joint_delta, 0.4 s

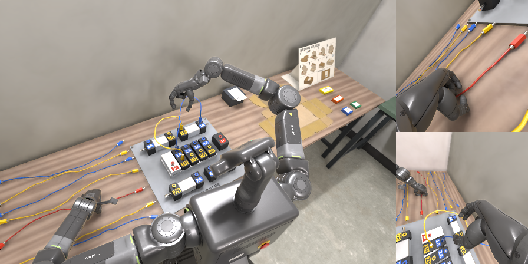R joints 116 25 -94 76 126 -63 2, 509 7 1151, -25 19 -95, 60 80 0, 45, tips 15 17 124, 23 77 125, 7 77 125, -10 40 66, -22 39 60. L joints 83 94 -111 114 57 -29 31, 360 437 796, -5 0 -100, -99 12 5, 9, tips 17 -30 106, 18 -64 107, 7 -43 74, -10 -40 66, -22 -40 60. Torso joints 276. Base. Camera -171 291 1863, 56 -32 -76, -39 -92 10

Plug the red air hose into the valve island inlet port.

R500500500500500500500501t500500500i500500500m500500500r500500499l501501500 L499499499499501500499492t500495500i500506502m499500500r500500500l500500500 B500500500
